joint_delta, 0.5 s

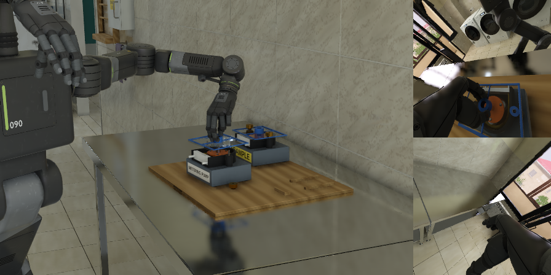R joints 113 42 -66 97 -99 105 -129, 461 -198 451, 0 0 -100, 100 0 0, 96, tips 15 -12 123, 21 106 124, 4 106 125, -13 107 122, -28 104 102. L joints 84 110 -90 83 128 -92 -104, 190 590 144, 1 1 -100, -25 97 1, 23, tips 15 -26 124, 24 -65 126, 6 -65 125, -10 -42 56, -22 -42 51. Torso joints 360. Camera 1436 -937 616, -63 74 -23, 77 64 -2

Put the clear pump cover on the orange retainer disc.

L497487494480512487497485t502482495i498511497m500507497r500500500l500500500
